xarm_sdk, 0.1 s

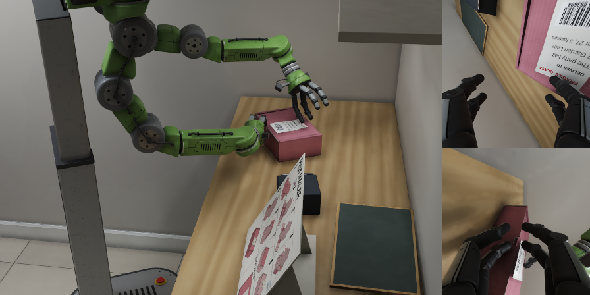R 516 -11 942, 50 81 -30, 15 26 95, 18, tips 18 -17 146, 18 17 146, -18 16 146, -18 -17 146. L 694 -61 1000, 23 -67 -70, -9 70 -70, 111, tips 19 64 146, 18 -63 147, -18 -62 146, -18 62 146. Base. Camera -163 -1822 1931, 25 84 -48, 95 -30 -3
right.set_servo_cartesian([515.8, -11.1, 942.4, 107.6, 0.2, 148.8])
right.set_gripper_position(118)
right.move_thumb(18.4, -16.7, 145.9)
right.move_index(18.4, 16.9, 146.4)
right.move_middle(-18.4, 16.1, 146.3)
right.move_ring(-18.4, -16.9, 146.3)
left.set_servo_cartesian([694.0, -61.1, 1000.2, -134.9, 5.7, -166.9])
left.set_gripper_position(746)
left.move_thumb(18.6, 63.9, 146.2)
left.move_index(18.4, -62.8, 146.6)
left.move_middle(-18.4, -62.1, 146.5)
left.move_ring(-18.4, 62.4, 146.3)
base.move(0.0, 0.0, 0.0)

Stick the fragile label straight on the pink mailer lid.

right.set_servo_cartesian([522.4, -11.9, 940.3, 107.7, 0.2, 148.7])
right.move_index(18.4, 16.8, 146.4)
right.move_middle(-18.4, 15.5, 146.3)
right.move_ring(-18.4, -17.4, 146.4)
left.set_servo_cartesian([686.5, -60.3, 988.8, -134.3, 5.5, -167.0])
left.set_gripper_position(850)
left.move_thumb(18.8, 80.4, 141.2)
left.move_index(18.4, -62.5, 146.1)
left.move_middle(-18.4, -62.4, 146.0)
left.move_ring(-18.4, 62.4, 146.2)
base.move(-0.1, -0.2, 0.0)
